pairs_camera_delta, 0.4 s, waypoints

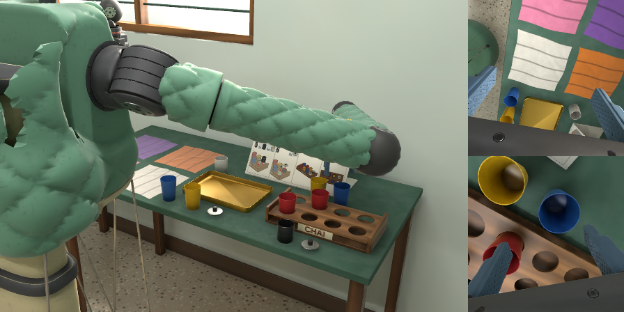R 368 52 1680, -1 92 38, 97 -8 21, 84. L -452 -337 1837, 0 92 39, 51 -33 79, 110. Base. Camera 1626, 1 -92 -39

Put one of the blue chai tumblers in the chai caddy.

R: position x=+19 y=-3 z=+14 rotation rx=+0.1 ry=+0.2 rz=-0.2 | L: position x=-1 y=+0 z=-2 rotation rx=+0.1 ry=-0.1 rz=-0.1 | base forward=+0 left=+0 turn_left=+0.0
